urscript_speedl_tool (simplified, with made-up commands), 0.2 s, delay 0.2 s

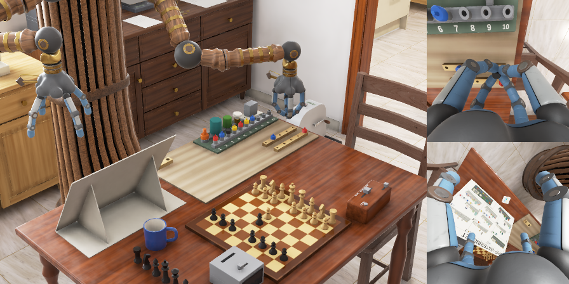R -510 953 1826, 0 100 0, 70 0 72, 195, tips 0 -110 179, 109 0 179, 0 109 179, -109 0 179. L 307 1204 2364, 1 100 -1, -1 1 100, 14, tips 0 13 174, 15 5 174, -3 -21 176, -16 0 175. Base. Camera 2042, 0 49 87, 100 1 0

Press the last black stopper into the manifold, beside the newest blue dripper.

right: speedl(in_tool([0.000, 0.000, 0.000, 0.00, 0.00, 0.00]), a=5)
right: rq_move(0)
right: set_thumb([0.000, 0.000, 0.000])
right: set_index([0.000, 0.000, 0.000])
right: set_middle([0.000, 0.000, 0.000])
right: set_ring([0.000, 0.000, 0.000])
left: speedl(in_tool([0.198, 0.055, -0.002, -0.01, -0.01, 0.02]), a=5)
left: rq_move(255)
left: set_thumb([0.000, 0.000, 0.000])
left: set_index([0.000, 0.000, 0.005])
left: set_middle([0.000, 0.000, 0.000])
left: set_ring([0.000, 0.000, 0.000])
set_base([0.000, 0.000, 0.00])
